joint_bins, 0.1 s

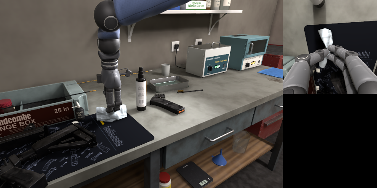R joints 101 10 -126 58 -64 19 -8, 1026 -123 72, 11 -6 -99, -85 51 -12, 0, tips 0 -15 176, 15 2 178, -15 2 177. Torso joints 779. Camera 539 365 419, 52 -76 -39, -83 -56 -1

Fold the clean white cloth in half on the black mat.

129 130 129 139 130 117 136 0 128 128 128 128 128 128 128 128 128 128
